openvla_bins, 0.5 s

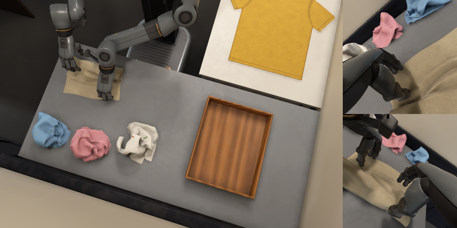R -426 -245 1170, 13 31 94, -19 94 -28, 62, tips 17 7 123, 27 86 125, 6 86 124, -16 86 121. L -303 -117 1190, -4 17 99, 19 -97 17, 50, tips 17 -13 124, 27 -79 125, 6 -81 125, -16 -80 121. Base. Camera 1165, 0 -20 -98

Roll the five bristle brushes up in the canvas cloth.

128 128 128 128 128 128 167 128 128 128 128 128 128 128 128 128 128 128 128 128 129 131 128 128 128 133 128 128 128 128 128 128 128 128 128 128 128 128 128 128 128
